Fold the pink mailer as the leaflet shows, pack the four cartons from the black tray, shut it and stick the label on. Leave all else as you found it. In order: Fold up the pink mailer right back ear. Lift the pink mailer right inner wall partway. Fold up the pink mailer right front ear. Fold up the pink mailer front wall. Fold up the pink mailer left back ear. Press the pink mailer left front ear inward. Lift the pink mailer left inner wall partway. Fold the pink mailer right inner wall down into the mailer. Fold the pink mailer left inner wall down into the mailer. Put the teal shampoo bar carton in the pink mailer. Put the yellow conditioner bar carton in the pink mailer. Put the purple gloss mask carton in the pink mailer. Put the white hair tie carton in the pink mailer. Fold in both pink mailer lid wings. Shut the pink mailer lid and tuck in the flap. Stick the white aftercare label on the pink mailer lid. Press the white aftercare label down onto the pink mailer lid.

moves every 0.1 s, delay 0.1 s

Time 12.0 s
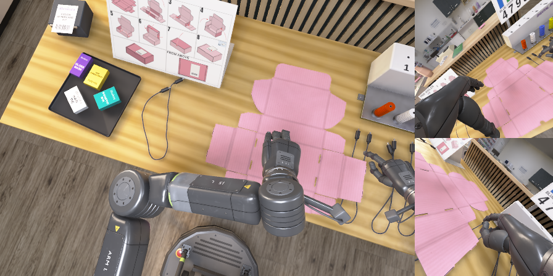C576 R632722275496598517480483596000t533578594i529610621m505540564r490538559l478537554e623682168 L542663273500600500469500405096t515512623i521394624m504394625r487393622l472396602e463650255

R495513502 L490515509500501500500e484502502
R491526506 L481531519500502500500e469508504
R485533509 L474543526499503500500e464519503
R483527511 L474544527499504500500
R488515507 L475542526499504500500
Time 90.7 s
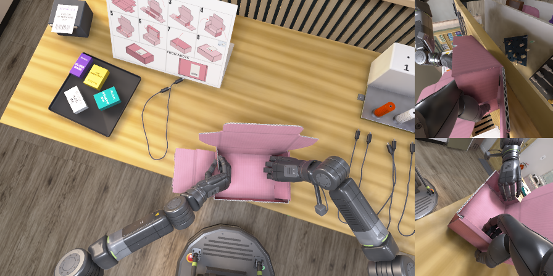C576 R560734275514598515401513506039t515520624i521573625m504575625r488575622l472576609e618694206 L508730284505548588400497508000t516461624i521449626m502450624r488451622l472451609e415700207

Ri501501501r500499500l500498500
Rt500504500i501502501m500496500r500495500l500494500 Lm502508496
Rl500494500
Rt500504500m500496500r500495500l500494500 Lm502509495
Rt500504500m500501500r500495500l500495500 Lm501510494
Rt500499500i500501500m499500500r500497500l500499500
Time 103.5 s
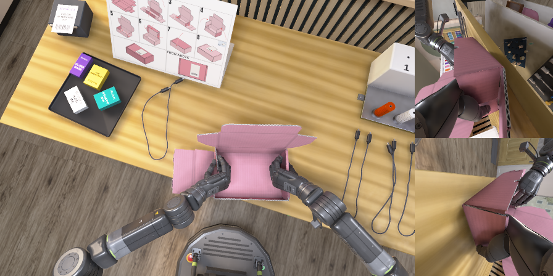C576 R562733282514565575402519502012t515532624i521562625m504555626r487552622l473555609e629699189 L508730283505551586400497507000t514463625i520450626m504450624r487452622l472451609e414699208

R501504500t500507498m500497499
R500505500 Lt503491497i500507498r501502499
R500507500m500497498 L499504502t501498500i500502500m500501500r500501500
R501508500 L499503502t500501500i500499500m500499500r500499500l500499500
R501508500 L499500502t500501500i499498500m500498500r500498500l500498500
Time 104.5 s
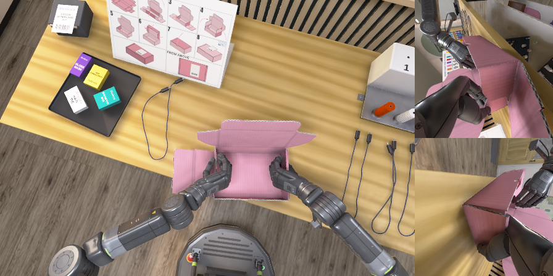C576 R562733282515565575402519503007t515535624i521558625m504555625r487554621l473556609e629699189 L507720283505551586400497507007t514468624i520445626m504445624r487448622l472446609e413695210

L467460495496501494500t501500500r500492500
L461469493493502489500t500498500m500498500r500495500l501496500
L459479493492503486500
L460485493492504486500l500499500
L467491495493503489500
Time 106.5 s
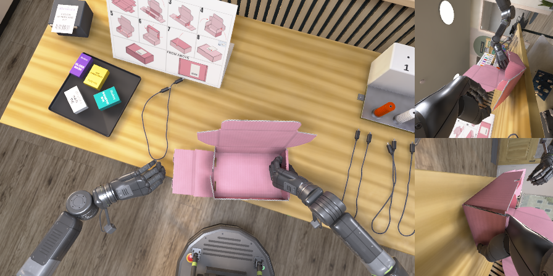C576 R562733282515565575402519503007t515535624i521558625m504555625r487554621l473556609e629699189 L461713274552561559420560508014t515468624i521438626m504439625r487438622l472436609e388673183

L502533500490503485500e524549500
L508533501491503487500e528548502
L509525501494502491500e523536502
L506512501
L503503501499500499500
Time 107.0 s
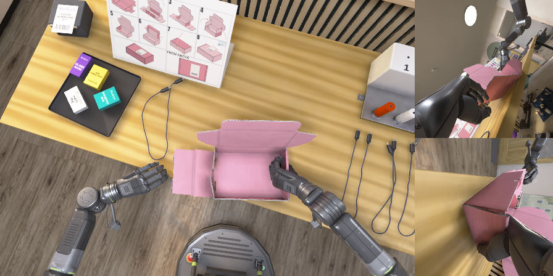C576 R562733282515565575402519503007t515535624i521558625m504555625r487554621l473556609e629699189 L463727273568556548435576502014t515468624i521438626m504439625r487438622l472436609e399695183

hold
L501500501
L502499501t500503500i500497500m500497500r500497500l500497500
L507498502500501501500
L511497503499502501500m500497500r500497500l500497500e504505503
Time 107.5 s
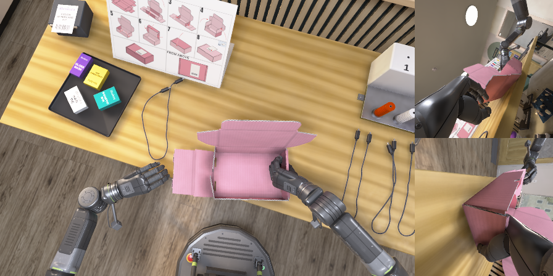C576 R562733282515565575402519503007t515535624i521558625m504555625r487554621l473556609e629699189 L463727273568556548436577502017t515469624i521437626m504437625r487437622l472434609e400696183

L512496504498502500500t500503500i500497500m500497500r500497500l500497500e505506504
L510496503498502500500m500497500r500497500l500497500e505506504
L508495503498502500500t500505500i500495500m500495500r500496500l500496500e504504504
L506495503498502500500t500503500i500498500m500497500r500498500l500498500e504504504
L505496504498502500500t501505500i500494500m500495500r500495500l500495500e504503505
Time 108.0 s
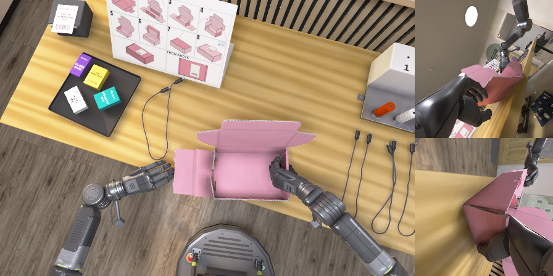C576 R562733282515565575402519503007t515535624i521558625m504555625r487554621l473556609e629699189 L467726274569557544436577502025t514473624i521433626m504433625r487432622l472430609e402698185

L504496504498502500500t501502500i500497500m500498500r500497500l500497500e505503505
Ri500498499 L504496504498502500500t500505500i500494500m500495500r500494500l500494500e505504505
L505496503498502500500t500503500i500498500m500498500r500498500l500498500e505504505
L505496503498503501500t500506500i500494500m500494500r500495500l500495500e504504505
L505496503498503501500t500503500i500498500m500498500r500498500l500498500e504503506
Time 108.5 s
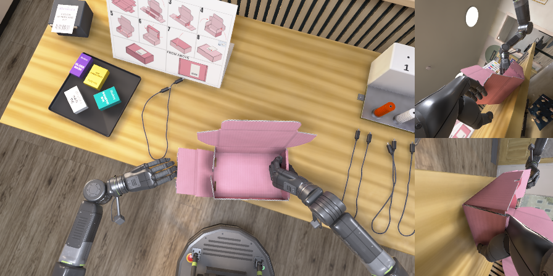C576 R562733282515565575402519503007t515535624i521558624m504555625r487554621l473556609e629699189 L470724275571558539436577502038t515480624i521427626m504427625r487426622l472424609e404700187

L504496504498502500500t500506500i500494500m500494500r500494500l500494500
L504496503498502500500t500502500i500498500m500498500r500498500l500498500
L504496503498502500500t500506500i500494500m500494500r500494500l500494500
L506495504498502500500t500502500i500498500m501498500r500498500l500498500
L510493505498503500500t500506500i500494500m501495500r500495500l501495500
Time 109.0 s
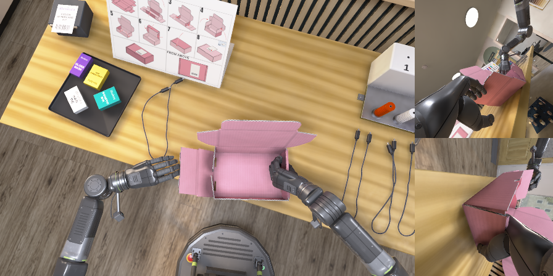C576 R562733282515565575402519503007t515535624i521557624m504555625r487554621l473556609e629699189 L471722276572560535436576502051t515486624i521420626m504420625r487419622l472417610e405701190

L516490506498503500500m500496500
L525486508497503500500m500496500
L533484509497503502500m500497500
L538485508497503506500
L541488506497503510500e503489523
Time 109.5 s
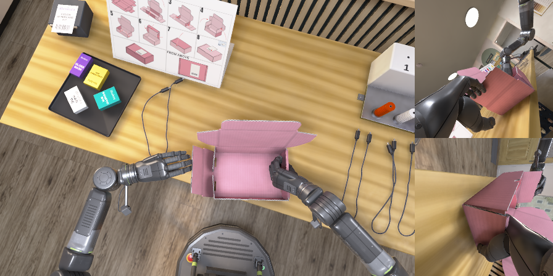C576 R562733282515565575402519503007t515535624i521557624m504555625r487554621l473556609e629699189 L482716279573562528435576502061t515491624i522416626m504415625r487416622l473413610e408700196

L543490505498502513500e502485525
L542493504499501515500
L540499502499501517500m500501500
L537505501499501519500i499500500
L532512500500500520500
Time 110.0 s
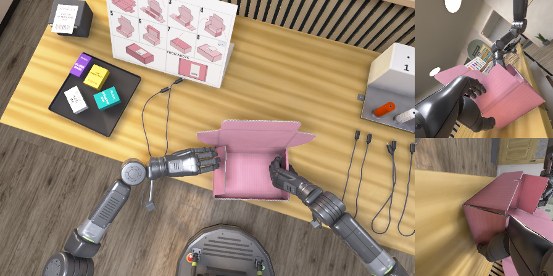C576 R562733282515565575402519503007t515535624i521557624m504555625r487554621l473556609e629699189 L500714280557579524419558502060t515491624i521417626m504415625r487416622l473413610e410694208

L526516500501500520500t500497500i499500500m500503500r500502500l500502500
L519519500500500520500t500495500i500502500m500501500
L514518501500500519500t501486499i501507499m500503499r500504500l500504500
L511517501500500518500t502473495i500515498m500507499
L507516501500500517500t502473494i500516498m500509499r500504500l500504499e511490517
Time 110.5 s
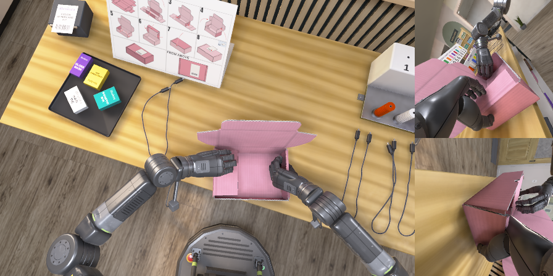C576 R562733282515565575402519503007t515535624i521558624m504555625r487554621l473556609e629699189 L509722280532592525405532503051t515485624i520421625m504417625r487418622l473416610e415688219

L505515500498500518500t502481496i500512498r500507500l499507499
Rt499506498 L505517500497501519500t502491499i500505499m500502500r500507500
L506521500497501519500t502497500i501500500m500498500l500504500
L506522500498501519500t501499500i500498501m500498500r500501500l500501500
Rt500506499 L505521500499500517500t500498500m500501500r500498500l500498500
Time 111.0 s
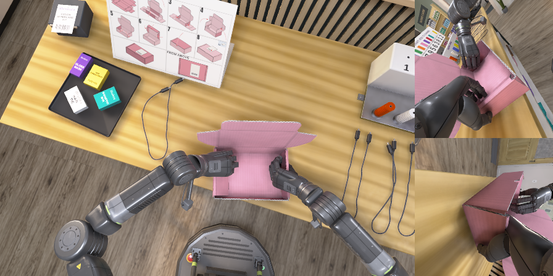C576 R562733282514565575402519502007t514535624i521557624m504555625r487554621l473556609e629699189 L509729280500597523400499503036t514478623i521430624m504424624r487427622l472425609e422683228

L503516500500500515500t501502501i500497501m500502501r500498500l500498500
L501510500500500511500t501496501i500500501m500499501r500504500l500503500
L499505500500500507500t502488499i500504500m500501500
L497503500t502477495i500510498m500503499
L495504500499500501500t503467490i500517496m500507498
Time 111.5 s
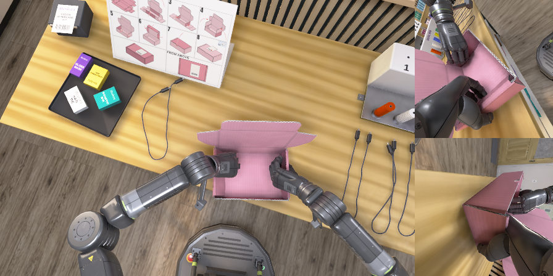C576 R562733282514565575402519503006t514535624i521558624m504555625r487554621l473556609e629699189 L510734280481595524402480503039t515480624i520427625m504425625r487429622l472427609e429682233

L494504500499500496500t504461484i500523493m500508497
L496502499499501491500m500506498
L497501499500501486500t504467486i499519494m500508499r500504500l500505500
L498500499500501483500i499518494r500505500l500506500
L499500498499501482500t505472488m500506500r500506500l500507500
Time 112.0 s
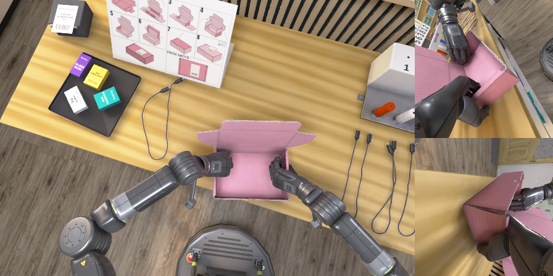C576 R562733282514565575402519502007t514535624i521557624m504555625r487554621l473556609e629699189 L506735281492597523400491503007t514462620i520443622m504436622r487432622l472430609e424683230

Rt501506498 L500500499499501483500t505472487i500516494m500506499r500506500l500506500
L500500499499500487500i500518493r500505500l500505500
L501500499500500490500t506473487i500520492m500505499r500504500l501504500
Li499522490m500507497r501507497
Lt506473486r501508497
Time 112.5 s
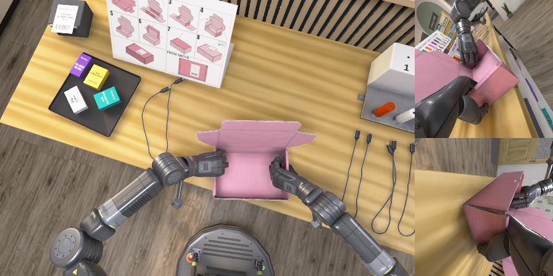C576 R562733282515565575402519503007t515535624i521557624m504555625r487554621l473556609e629699189 L505734281512597523401511503003t514459620i523441624m504439623r487438622l472437609e418687223

hold
Lr501505498l500502500
Li500518492
R501509500t500502500i500499500m500499500 L503501499501500505500t505479491i500514494m501504498r501504499
R501511500t500499500i500501500m500501500 L505501499503500512500t504486495i500510496m501502499r500503499
R501514500t500499500r500501500l500501500 L506501498506500517500t504490497i500508497m500501499
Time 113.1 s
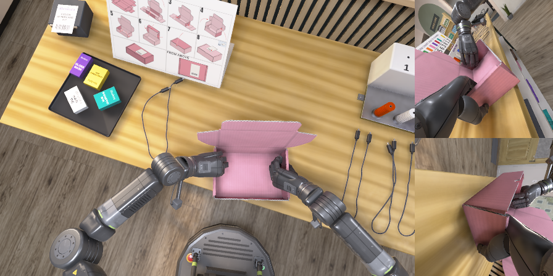C576 R562733282515565575402519503007t515534624i521557624m504555625r487554621l473556609e629699189 L505734281512597523401511503003t514459621i521442624m504440623r488440622l472438609e418687223

R501515500t500499500i500502500m500502500r500502500l500502500 L506502499508500518500t503493498i500507498m499500500r500502499
R502516500t500499500i500502500m500502500r500503500l500503500 L504503499512501514500t503494499i500508498m500499501r500501500l500501500
R502517500 L503503499516502509500t503495499i500506498m500497501r500501500e498499499
Ri500499500 L501504499519503504500t502493499m500499501
Rt501500499i500499500 L500504500520503503500i500505499
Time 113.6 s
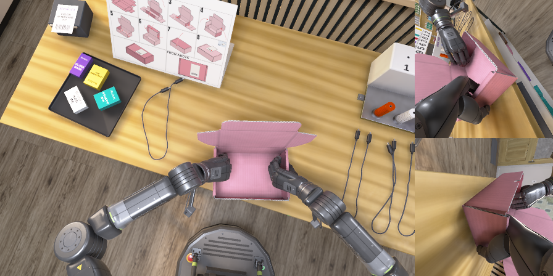C576 R562734282514566574402518502012t514531624i521560624m504557625r487556621l473558609e628699190 L506734280490592537401488503007t515463623i521443624m504440623r488442621l473440609e421684227

Ri500499500 L499504501520503502500r500501500
Rt501500500i500502501 L500504501519503502500
R502512501t501499501i500498501m500496501r500496500l500496500 L500503503518503502500m500501500
R502505501 L499500506516503501500
R502503501i500497500m500495500r500496500l500496500 L499498509514502500500r500501500
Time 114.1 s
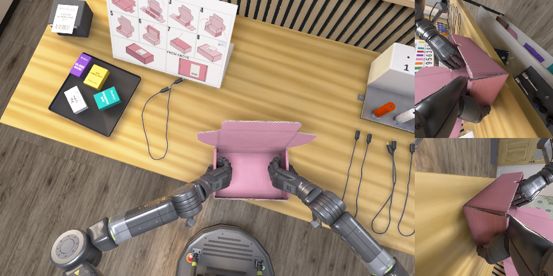C576 R562734282514566573402518502013t515530624i521558625m504557625r487556621l473558609e628699190 L506734280489574567402483503008t516464624i521443625m504439624r488443621l472440609e417688221

Ri500496500m500495499r500497500l500497500 L499497509513502500500t500493498i499506498
Ri500496500 L499497505510502500500t499495498
Ri500496500m500499500 Lt497495498i499508497
Rt500506499i500499500r500497500l500497500 Lr500501500
Rt500511498i500498499m500498499
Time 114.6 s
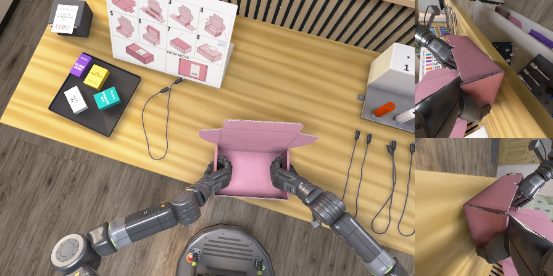C576 R562733282514565575402519502009t515529625i521554626m504552625r487551621l473553609e629699189 L506733283492562578402483503007t518462623i521441625m504440624r488444621l472440609e416690218

Rt501514496i500496497m500497498 L498501502
Rt500511497 L499502502t498497499i500505498
R501503500t500509497 L499505502t500499500i500501500
R500501500t500508498i499496499 L500508502t500501500i500499500m500499500r500499500l500499500
Rr500498499 L499511501t500501500i500498500m500498500r500498500l500498500
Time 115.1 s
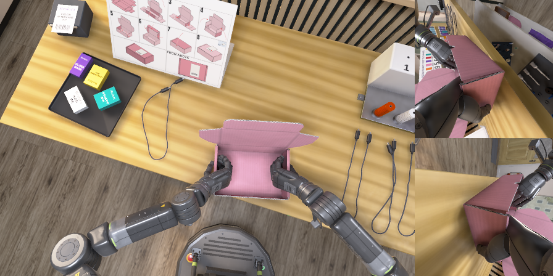C576 R563733282515565575402519503006t516533624i521555625m503552625r487549622l473551609e629699189 L506733283492562578402483503007t517463623i521441625m504440624r487444621l472440609e416690218

L499514501m500499500
Rt499508498 L498517501m500502500
R500501501m501497499 L498518501m500502500
Rr501499500
hold
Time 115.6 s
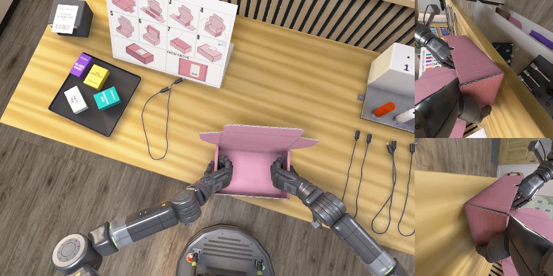C576 R563733282515565575402519503006t516532624i521554625m503551625r487548621l473551609e629699189 L507734283493563577401483504011t517465624i521439625m504440624r487442621l472438609e417691219

L497515501505499501500
Lt501498499
L497515501
Rt498507498i500497499m500498499 Lt498501500m500498501r500501500l500501500
R501499500504501500500t499503499i500499499m500499499 L498509501t498503501i500504501m500502502r500505500l500505500
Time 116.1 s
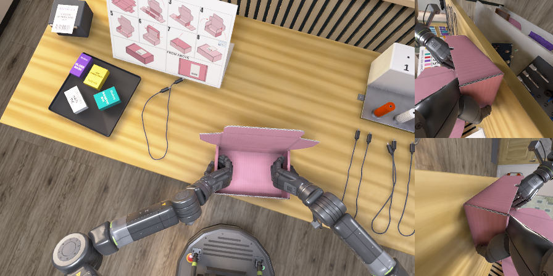C576 R563733282515564575402519503006t516532624i520554625m504551625r488548621l473551609e629699189 L507734283492564576401483504010t517465623i521439625m504440624r487442621l472438609e417691219

R502497498505503501500t500499500i500501500m500501500r500501500 L499501501i500504500
R503499498505504501500i500501500m500501500l500501500 L500499501i500505500m500504501r500505500l500505500
R504504498504502501500t500498500i500501500m500501500r500502500l500502500 L500499501i500502499m500506499r500499500l500505500
R504509498t500498500i500502500m500502500r500502500l500503500 Lm500506499
R504513498t500496500i500504500m500504500r500504500l500505500 Lt500495499i499504499m500501499r500502499
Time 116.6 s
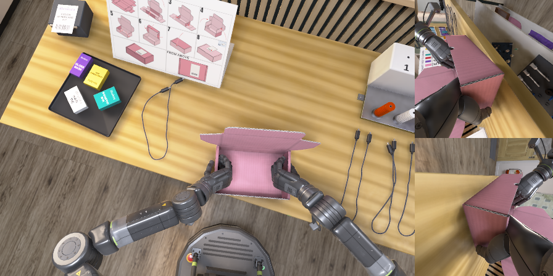C576 R563733282517562577402518507009t516530624i521556625m504553625r488550622l473551609e629700186 L507734283492563577402483504012t515469624i522441626m504442626r487445622l472444609e417691218

R504516498t500496500 L499501501t500491498i499507498m500502498r500502499
R504518498 Lt501490498
R504518498t501498500 Lt500494498m500504498r501502499
Li500507498
Lt500496499
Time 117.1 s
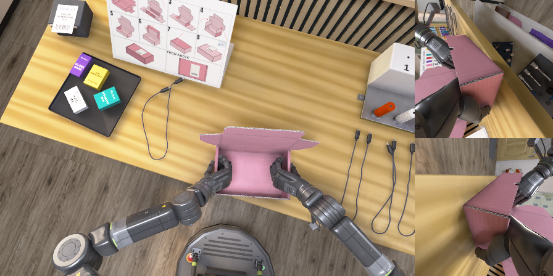C576 R563734281517564575402517507018t516525624i521560625m504557625r488554622l473556609e629700187 L507733283492562578401483503006t515464624i521442626m504443625r487445622l472447609e417691218

R505516499t500501500
hold
R505516499506499497500
R505515500508499491500t500501500
R506515501509498487500t500501500
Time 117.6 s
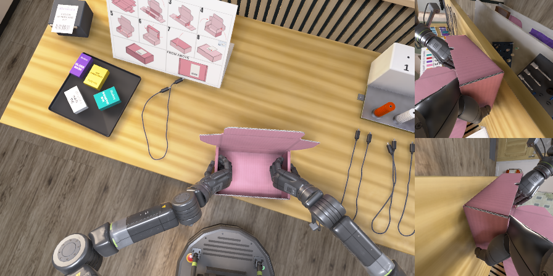C576 R563734281517565574402518507019t516525624i521560625m504557625r488554622l473556609e629700187 L507733283492562578401483503006t515464624i522442626m503444625r488445622l472447609e417691218

R505515500508498490500t500502500
R503513500507499497500t499503500i500501500m500496500r500497500l499497500
R500506499505500506500t499505500i500499500m500499500r500499500l499499500
R499501499504501511500t499509498i500497499m500498498
R499500499t500510498i500496499m500498498
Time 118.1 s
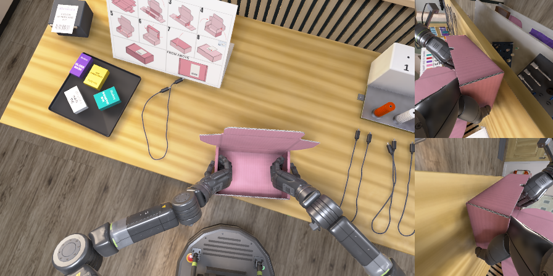C576 R564734281521562576403525506017t516527624i521561625m504556626r488553622l472555609e628700189 L507733283492562578401483504006t515464624i522443626m503444625r488446622l472447609e417691218

hold
hold
hold
hold
B500503498
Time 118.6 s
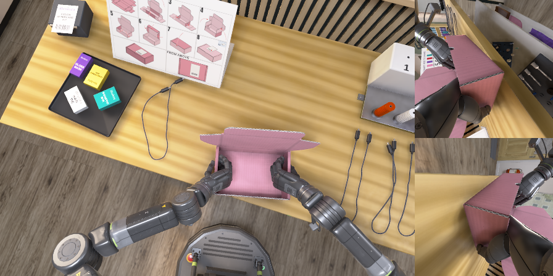C576 R563733281517562577402518507008t516533623i521557624m504555624r488553622l472555609e629701186 L507733283493561579401483504006t515464624i522443626m503444625r488446622l472447609e417691218

B501511492
B502522484
B503533477
B504543471
B505550466
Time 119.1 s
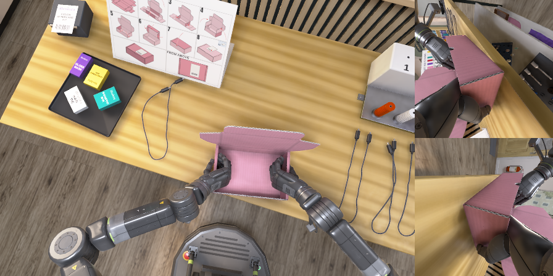C576 R562733281520562576402518511008t516533623i521557624m504555624r488553622l472555609e622701184 L506733285496561579402483508006t515464624i522442626m503444625r488446621l472447609e411691224

R497502499502500500500t499504499 B505557461
B506561458
B507565455
B507566454
B507565454
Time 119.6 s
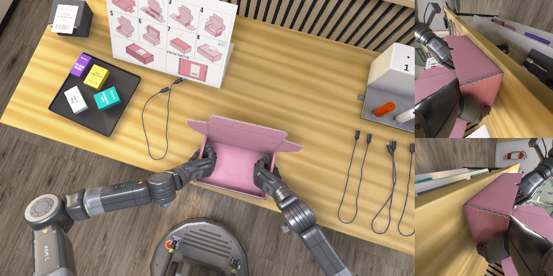C576 R549733282531562573405518525008t516533623i521557624m504555624r488553622l472555609e596701177 L494733294507561579404483522006t515464624i522443626m503444625r488446621l472447609e393692246

R499502500 B507563456
B507559459
B505553464
B504546468
B503536475
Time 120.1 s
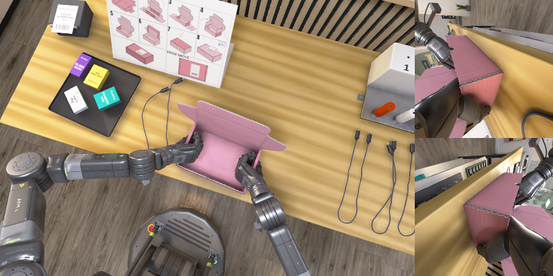C576 R537733285542562567410518540008t516533623i521557624m504555624r488553622l472555609e567701173 L485733305519561577408483536006t515464624i522443626m503444625r488446621l472447609e378692274

B503527481
B502517488
hold
hold
hold
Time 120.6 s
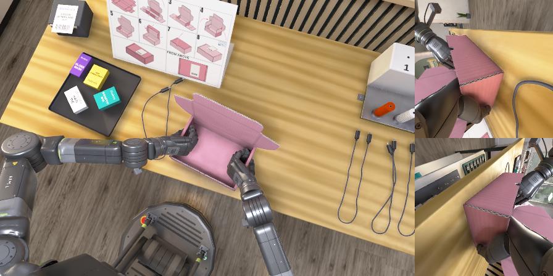C576 R533733287546562564413518545008t516533623i521557624m504555624r488553622l472555609e556701173 L482733310524562575411483542006t515464624i522443626m503444625r488446621l472447609e373692286

hold
hold
R500498500500500500500t499502499 L500498500500500500500t500497499i499505498m501502499r500501500
R500496500t500501500 L500496500t500499500i500501500m500501500r500501500
R500493500t500499500i500501500m500501500r500501500l500501500 L500493500t500501500i500499500m500499500r500499500l500499500
